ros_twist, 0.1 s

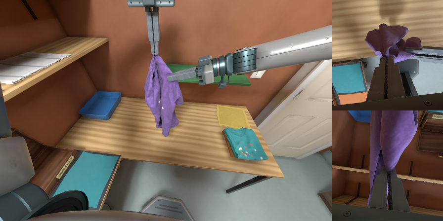R 558 57 538, 10 93 -35, -99 10 0, 4. L 570 118 637, 0 -1 -100, 4 -100 1, 2. Base. Head 9 46. Camera 136 11 777, 69 11 -72, 15 -99 0

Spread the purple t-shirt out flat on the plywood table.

right_twist: {linear: {x: 0.005, y: -0.005, z: 0.035}, angular: {x: -0.33, y: -0.04, z: 0.06}}
right_gripper: {position: 0.005}
left_twist: {linear: {x: -0.002, y: 0.040, z: -0.023}, angular: {x: -0.16, y: -0.02, z: -0.49}}
left_gripper: {position: 0.000}
cmd_vel: {linear: {x: 0.000, y: 0.000}, angular: {z: 0.00}}
head: {pan: 0.00, tilt: 0.00}
